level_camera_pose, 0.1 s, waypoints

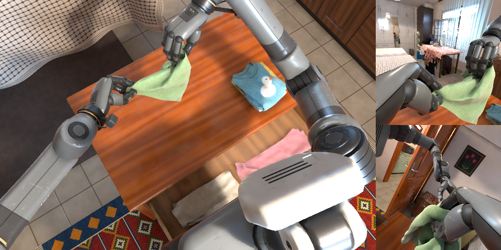R -30 707 466, -21 92 -33, -74 -37 -57, 0, tips 19 41 121, 24 57 125, 6 55 124, -13 49 121. L -154 732 379, 62 70 35, 32 19 -93, 0, tips 16 -46 121, 24 -56 125, 6 -55 123, -13 -51 121. Base. Camera 1834, -1 93 36, 100 1 0
R493677366479592467426463443000t500500500i500500500m500500500r500500500 L461683345562570535532519407000t500500500i500500500m500500500r500500500 B500500500

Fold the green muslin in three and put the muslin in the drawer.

R492677367479592467426463444000t502525488i498478490m500490495r500501499 L461678345551577538534523409000t505477488i498519492m500507497r500501500
